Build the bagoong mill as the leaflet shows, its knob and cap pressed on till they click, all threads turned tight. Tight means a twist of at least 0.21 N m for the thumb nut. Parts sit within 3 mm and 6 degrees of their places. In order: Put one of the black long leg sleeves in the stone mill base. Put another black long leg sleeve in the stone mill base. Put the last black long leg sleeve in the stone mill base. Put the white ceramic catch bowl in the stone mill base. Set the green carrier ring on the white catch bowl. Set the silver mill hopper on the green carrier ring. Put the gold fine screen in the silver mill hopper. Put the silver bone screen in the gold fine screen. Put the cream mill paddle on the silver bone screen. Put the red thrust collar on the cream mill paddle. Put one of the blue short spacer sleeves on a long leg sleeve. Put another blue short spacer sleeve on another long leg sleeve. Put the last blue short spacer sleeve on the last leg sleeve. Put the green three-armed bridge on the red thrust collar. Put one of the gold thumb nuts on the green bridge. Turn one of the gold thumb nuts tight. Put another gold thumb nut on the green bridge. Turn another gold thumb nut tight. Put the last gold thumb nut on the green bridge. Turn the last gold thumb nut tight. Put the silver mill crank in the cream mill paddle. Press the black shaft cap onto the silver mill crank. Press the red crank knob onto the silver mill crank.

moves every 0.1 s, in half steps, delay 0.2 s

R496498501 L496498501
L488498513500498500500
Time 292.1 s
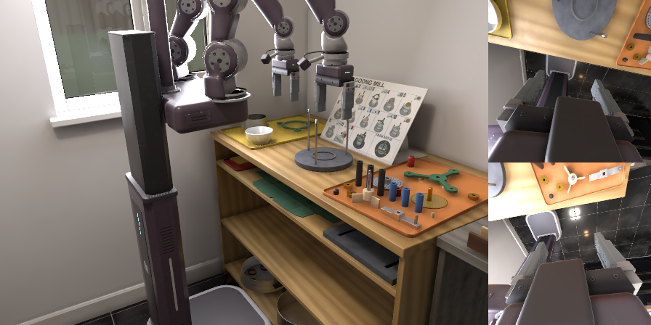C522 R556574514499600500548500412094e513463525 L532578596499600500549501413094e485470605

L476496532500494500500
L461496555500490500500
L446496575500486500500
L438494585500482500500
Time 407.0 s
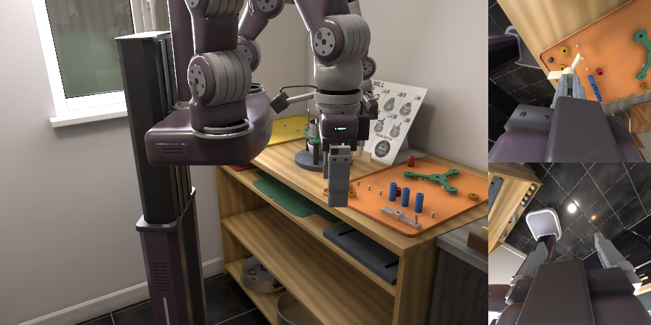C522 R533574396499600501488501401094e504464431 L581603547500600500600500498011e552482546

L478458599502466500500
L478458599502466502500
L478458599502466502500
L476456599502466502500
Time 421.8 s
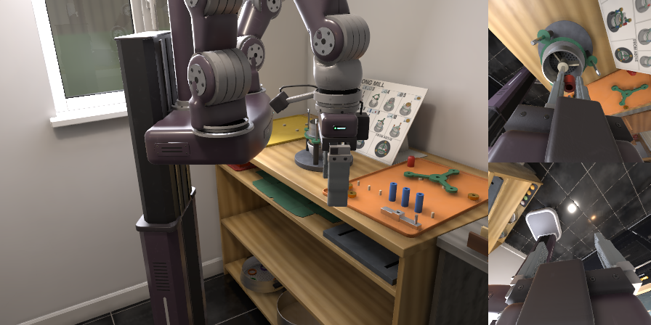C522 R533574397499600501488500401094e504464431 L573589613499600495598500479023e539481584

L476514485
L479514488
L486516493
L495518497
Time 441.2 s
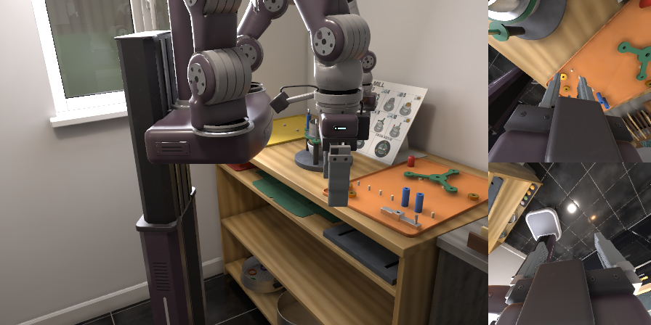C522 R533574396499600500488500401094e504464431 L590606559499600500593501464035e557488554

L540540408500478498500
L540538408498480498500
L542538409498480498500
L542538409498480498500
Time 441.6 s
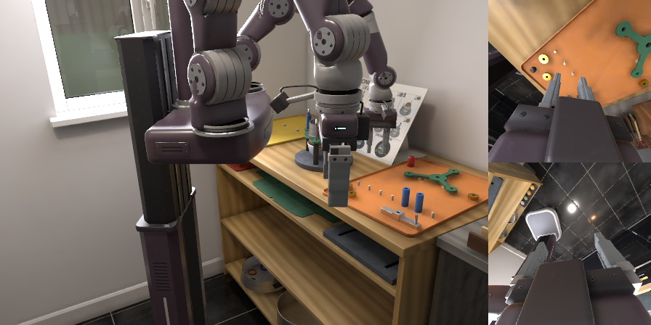C522 R533574396499600500488500401094e504464432 L599614539499600501598501480035e564498541

L539538412498480498500
L533532424498482498500
L526526439498486498500
L518518457500492498500
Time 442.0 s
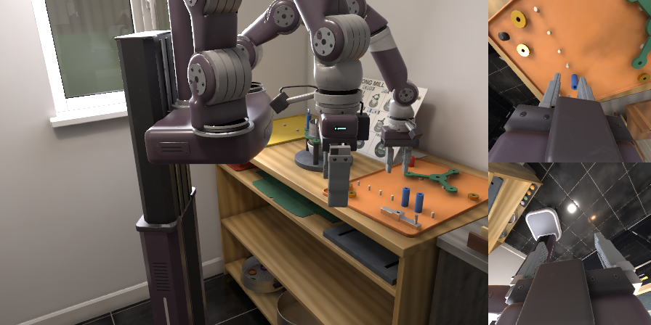C522 R533574396499600501488500401094e504464432 L608622520499600501600501495035e568509529

L511510473500494498500
L504504489
L500500498
hold
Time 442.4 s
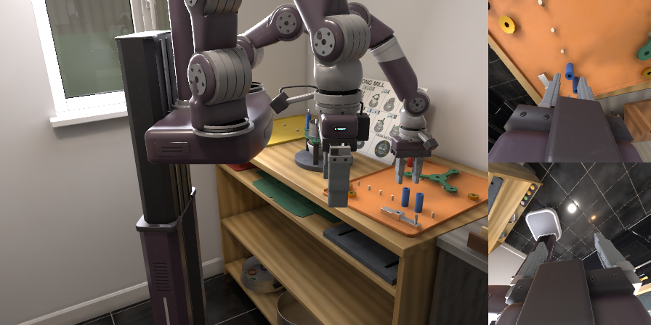C522 R533574396499600501488501401094e504464432 L611625514499600501600501500035e569514525

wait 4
L499498504
hold
hold
hold
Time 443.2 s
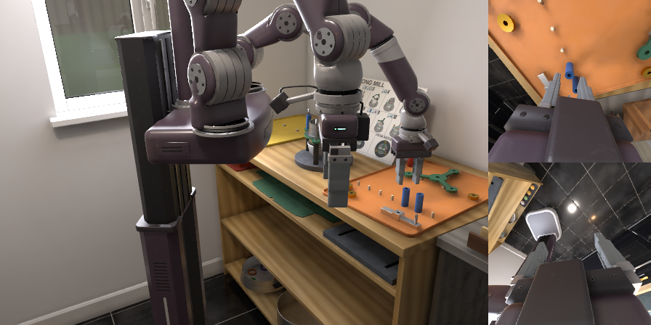C522 R533574396499600501488501401094e504464431 L611625514500600500600500499035e569514525

L498516502
L498534502
L498544502
L499542504
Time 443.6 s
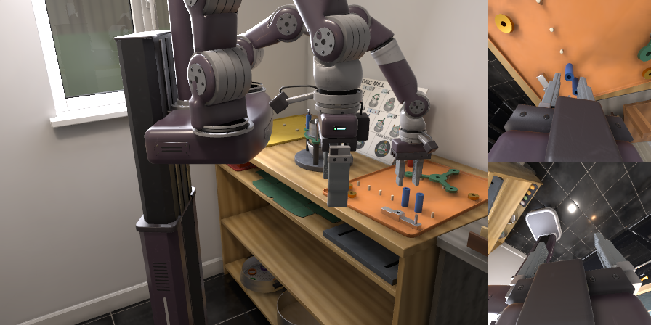C522 R533574396499600501488501401094e504464432 L611629514499600501600501499035e570517525

L499532504
L498518502
hold
hold
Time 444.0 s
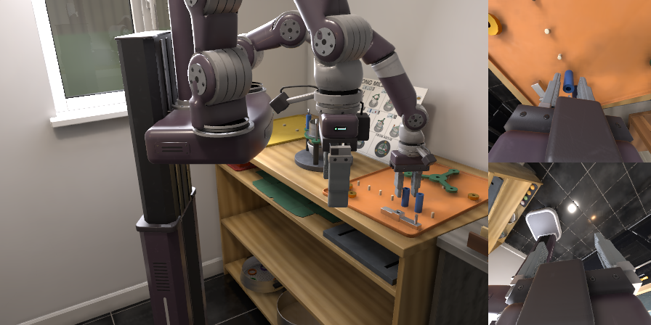C522 R533574396499600501488501401094e504464432 L611637514500600500600500499035e571524525

L496498501498500500465
hold
hold
hold
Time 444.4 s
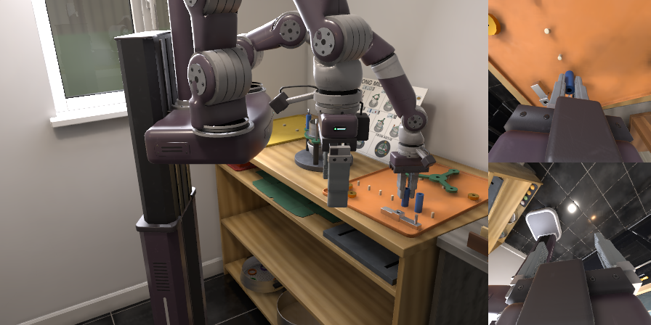C522 R533574396499600501488501401094e504464431 L611637514499600500600501499019e571524525

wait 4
L498476502
L499452504
L497432517
L493420534
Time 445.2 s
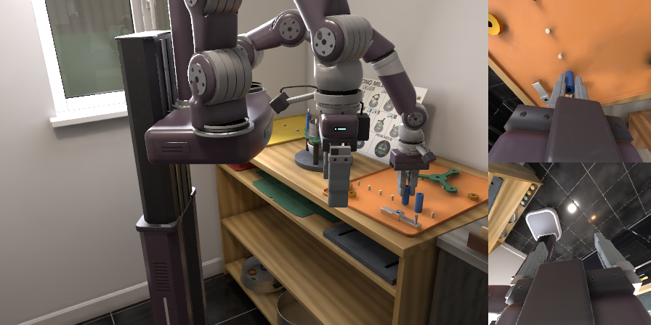C522 R533574396499600501488501401094e504464432 L611632515500600500600500499019e570519525

L489432562
L486452587
L484462597500498502500
L482462600
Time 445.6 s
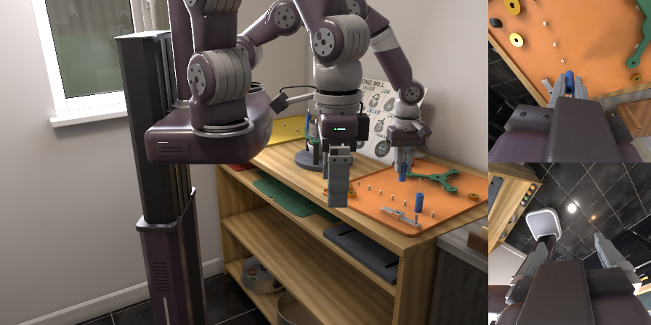C522 R533574396499600501488501401094e504464431 L609617530500600499600500500019e568505534

L482462600498498500500
L480464600
L481464602
L482464600500498502500
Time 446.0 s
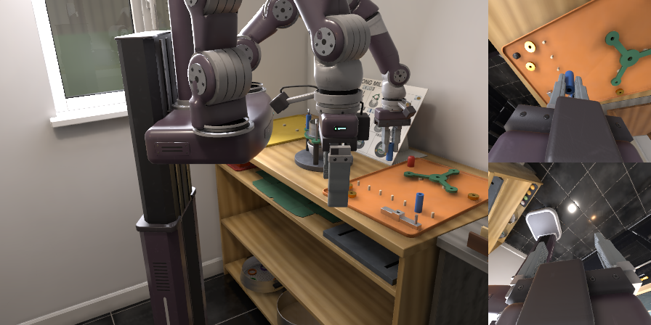C522 R533574396499600501488501401094e504464431 L606610549500600497600500501019e564497548

L482464600
L484464599500498500500
L482464600500498500500
L482462600500498500500
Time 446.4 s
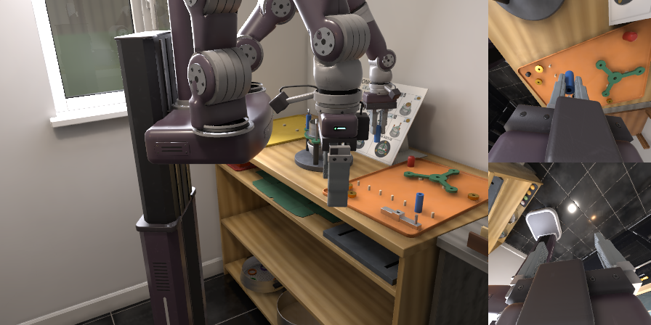C522 R533574396499600501488501401094e504464431 L602601573500600496600500503019e560492561

L482462600
L482464600500498500500
L482464598
L483466596500498500500
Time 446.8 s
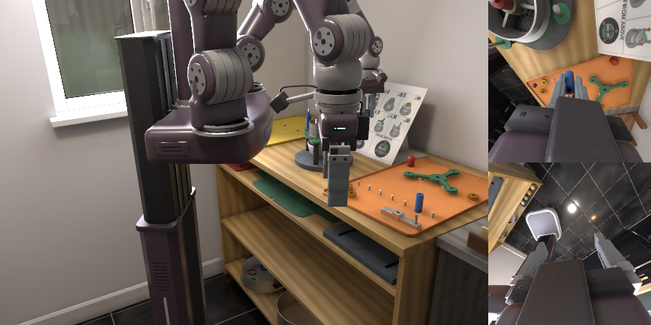C522 R533574396499600501488501401094e504464431 L599594592500600495600500504019e554489573

L484470581
L487474564
L491482545500500500500
L495490526
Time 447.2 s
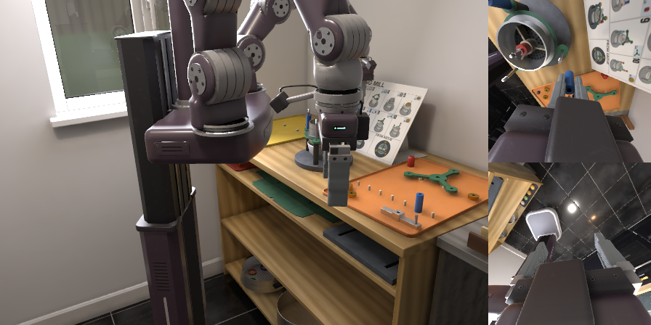C522 R533574397499600501488500401094e504464431 L596587611500600495600500505019e550489581

L496494511
hold
hold
hold
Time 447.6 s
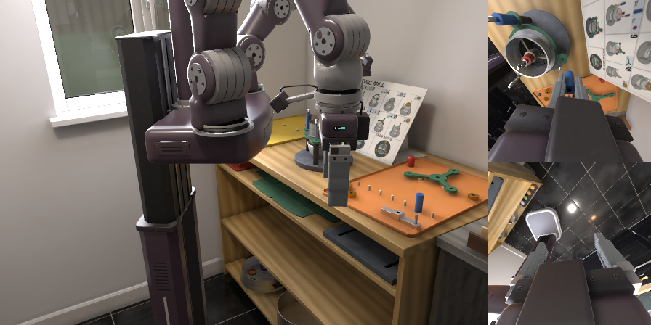C522 R533574397499600501488500401094e504464431 L596586613500600495600500505019e550490583

hold
hold
L497498497
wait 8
L481502496
L466508493
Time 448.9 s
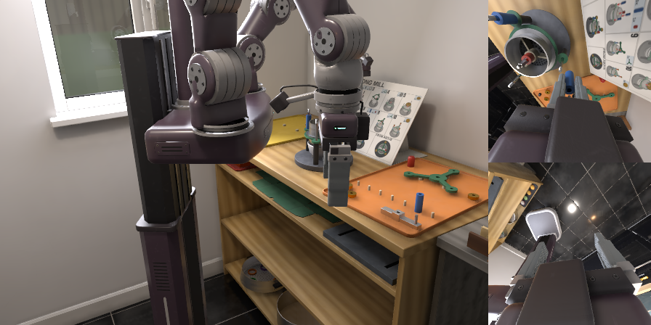C522 R533574397499600501488500401094e504464431 L596586613500600495600500505019e550489583

L470510494
L483510497
L492512500
L496512499
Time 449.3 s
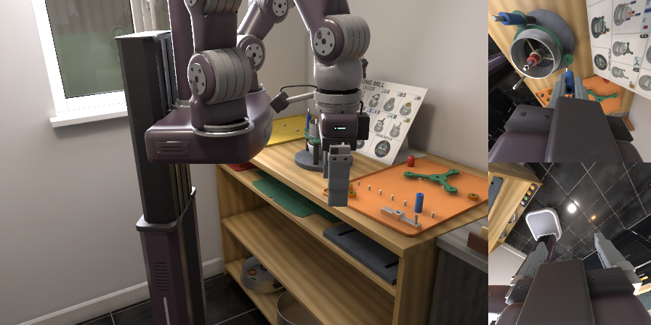C522 R533574397499600501488500401094e504464431 L590589612500600495600500505019e548488583

L498506498
hold
L498498500
hold
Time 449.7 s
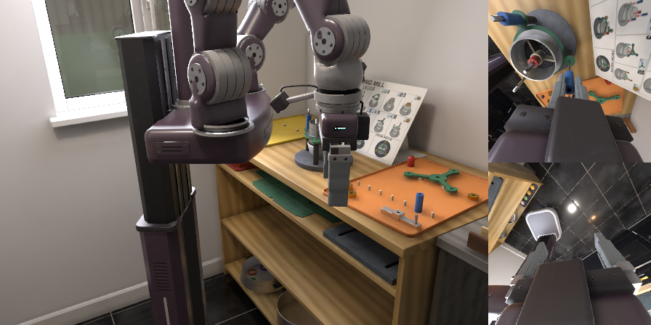C522 R533574397499600500488500401094e504464431 L590591612500600495600500505019e548489583

hold
L498506500
L498516500
L498518500
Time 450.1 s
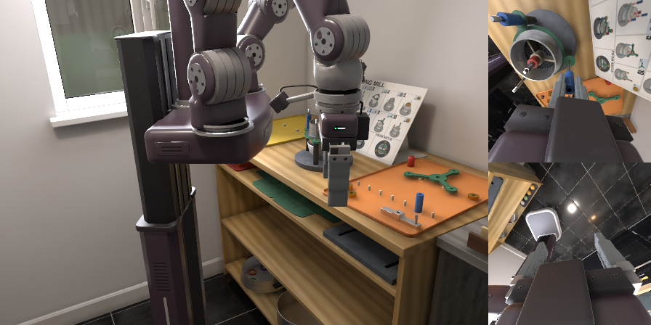C522 R533574397499600501488500401094e504464431 L590591612500600495600500505019e548489584

L498512500
L498506500
hold
hold
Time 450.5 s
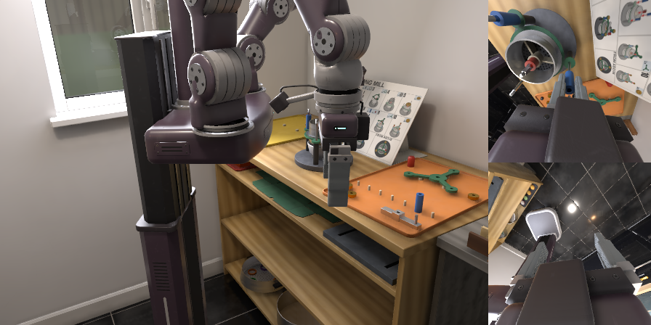C522 R533574396499600501488500401094e504464431 L590595612500600495600500505019e549491584

hold
L498506498506500501500
L497516497511500502500
L497536497508500500500
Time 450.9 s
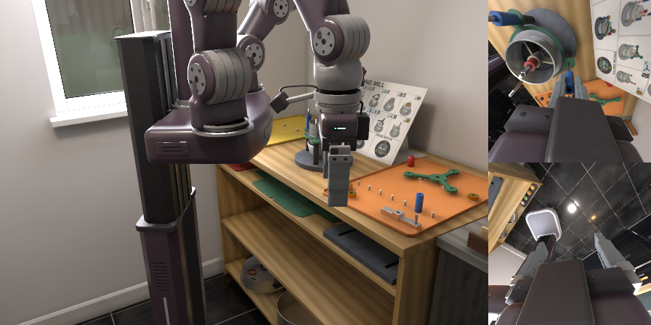C522 R533574396499600501488500401094e504464431 L590596612500600498600501505019e550491584

L498550498
L498546498
L498538498
L498526498
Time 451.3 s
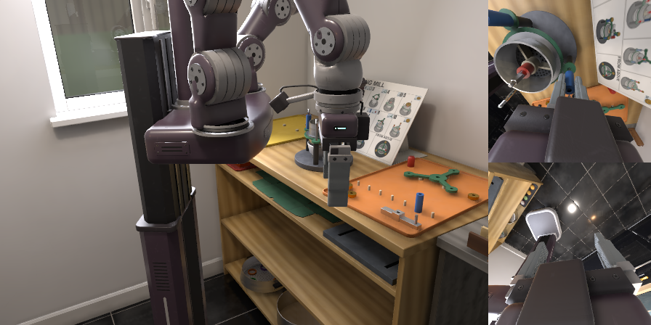C522 R533574397499600501488500401094e504464431 L590605612499600500600501505019e552497584

L498516498
L496508499
hold
hold
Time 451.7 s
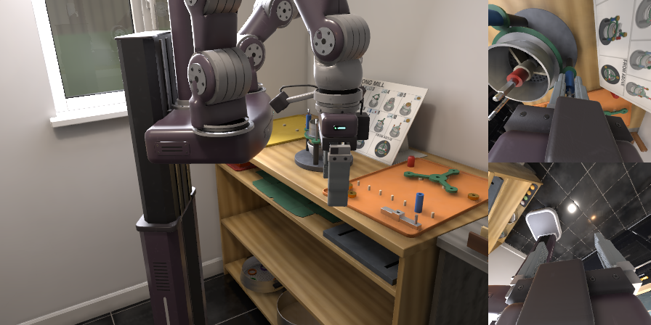C522 R533574397499600501488500401094e504464431 L590610612500600500600500505019e554500585

L498500500500500500512
hold
hold
hold
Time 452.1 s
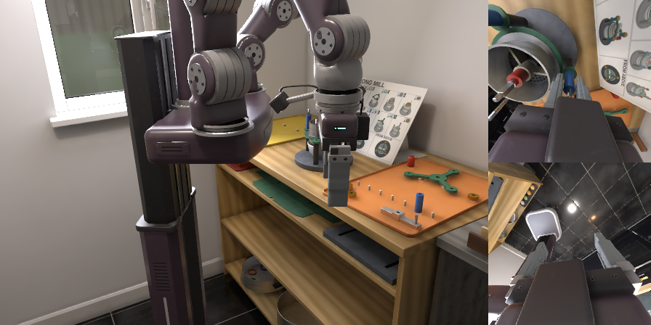C522 R533574397499600501488500401094e504464431 L590610612500600500600500505031e554500585

L498496498
hold
hold
hold
L498474500
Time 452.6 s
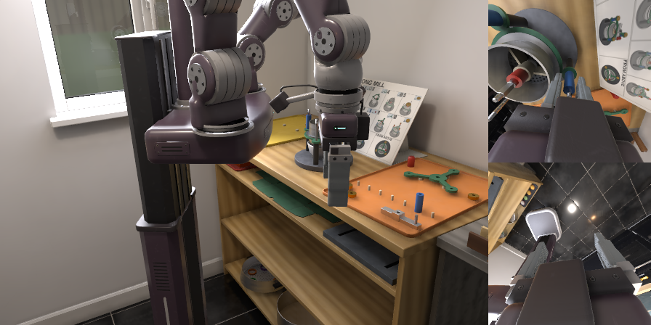C522 R533574397499600501488500401094e504464431 L590610612500600500600500505031e554500585

L499448496
L503430477
L509428455500500500504
L515464427
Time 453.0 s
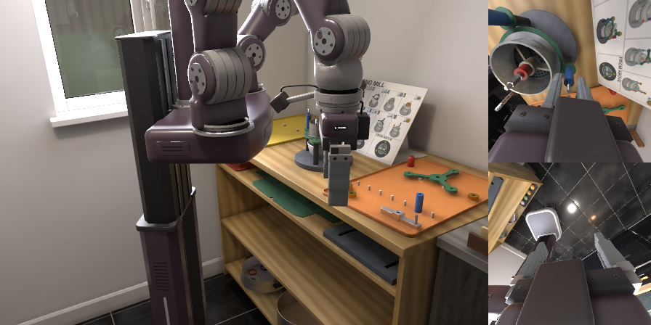C522 R533574397499600500488500401094e504464431 L591600610500600500600500505031e551493582

L523504405498502500500
L527524396
L527530396
L523532395498502500500
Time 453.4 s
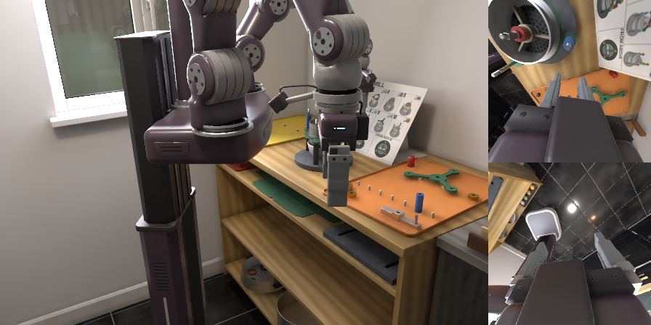C522 R533574396499600500488500401094e504464431 L596598591500600500600500504035e554489571

L523532395
L525532395
L525532395500502498500
L525534395
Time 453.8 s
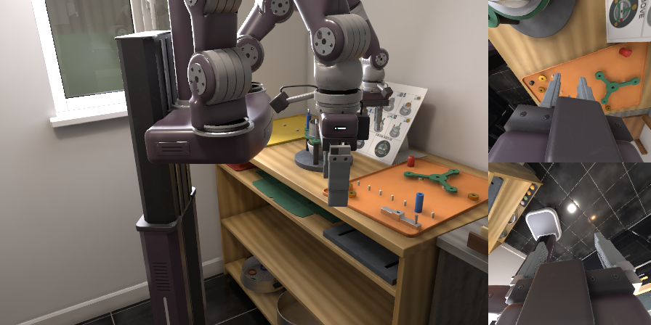C522 R533574396499600500488500401094e504464432 L601605568499600500600501503035e560493559

L525532395498502500500
L525532395498502500500
L525532397498502498500
L523532397
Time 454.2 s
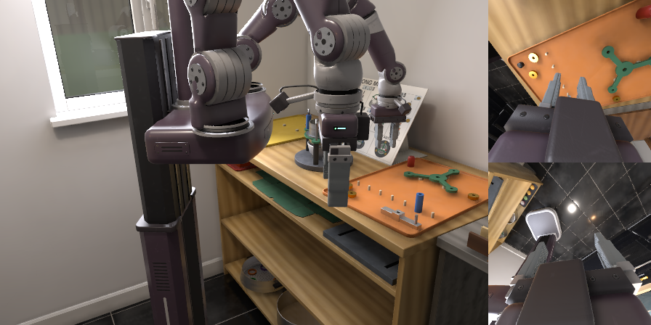C522 R533574396499600500488500401094e504464432 L607612545499600501600501502035e566500545

L525532395498502498500
L525532395
L524532399500502498500
L521528414
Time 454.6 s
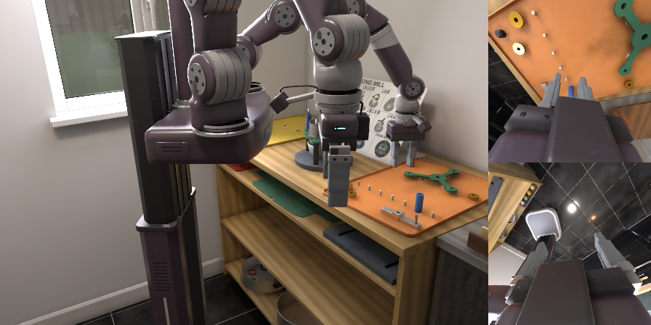C522 R533574396499600500488500401094e504464432 L613620522499600500600501501035e569510530

L516522429498502498500
L510516451
L506510470
L501504487
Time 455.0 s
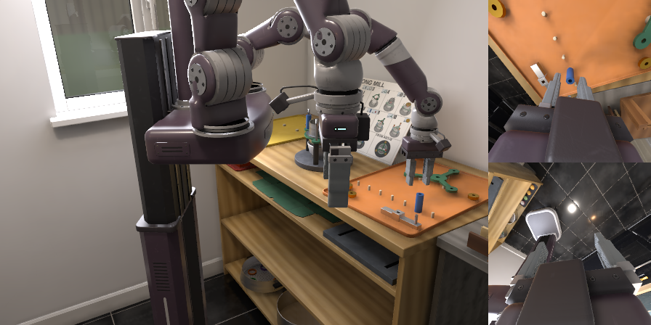C522 R533574396499600501488501401094e504464432 L617625506499600501600501500035e569519521

hold
hold
hold
hold
hold
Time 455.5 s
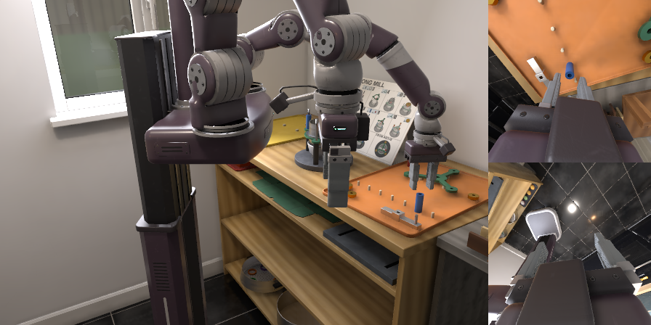C522 R533574396499600501488501401094e504464431 L617625504500600500600500499035e569520520

hold
L499498504
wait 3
L498516502
L498534502
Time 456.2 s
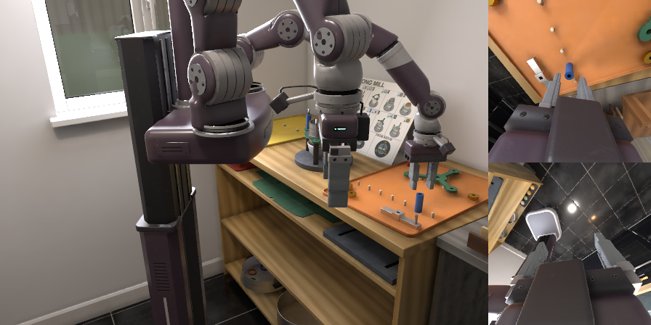C522 R533574396499600501488501401094e504464431 L617625505500600500600500499035e570520520

L499542504
L499542504
L498532502500500500500
L498518502
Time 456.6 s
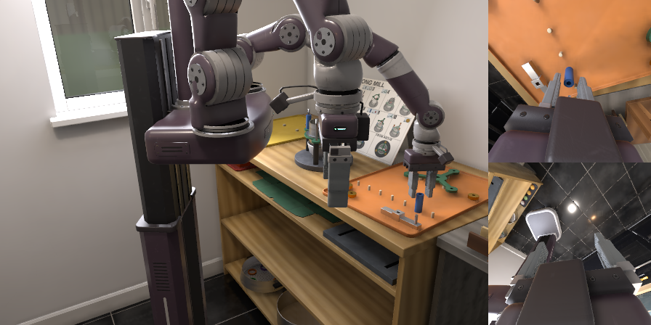C522 R533574396499600501488501401094e504464431 L617634505499600500600501499035e571528520

hold
L498500502
L498498500500500500465
L498498500
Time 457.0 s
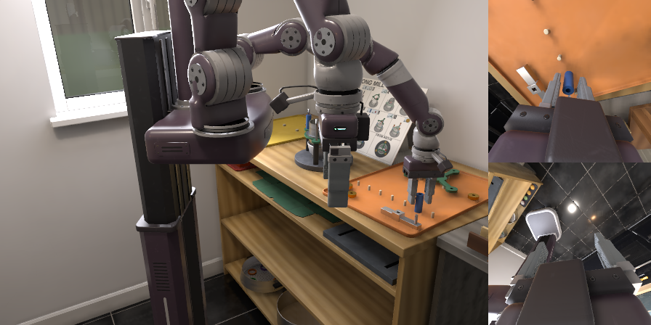C522 R533574396499600501488501401094e504464432 L617637505499600500600501499035e571531520

hold
hold
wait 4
L498476502
L497452505
